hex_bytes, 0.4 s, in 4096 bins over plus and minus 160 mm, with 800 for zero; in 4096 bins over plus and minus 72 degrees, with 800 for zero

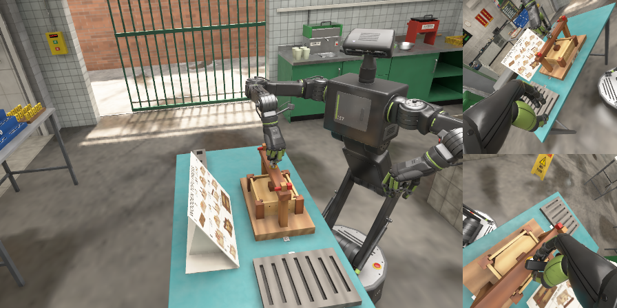R 139 640 1094, -13 94 32, 37 35 -86, 22, tips 13 25 124, 24 58 126, 6 65 126, -10 40 66, -21 39 60. L 472 594 752, -1 100 0, 92 0 -39, 19, tips 15 -30 125, 24 -64 126, 6 -64 125, -10 -41 66, -22 -39 59. Base. Camera 903, -3 49 87, 100 6 0

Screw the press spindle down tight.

7DD7F68068049CDCE6F5880E8E17C67EB7D07D97FA78D7D68018007DE80A8007D9800800800800800800CC8800800800800800800800800800800800800800800800800800800
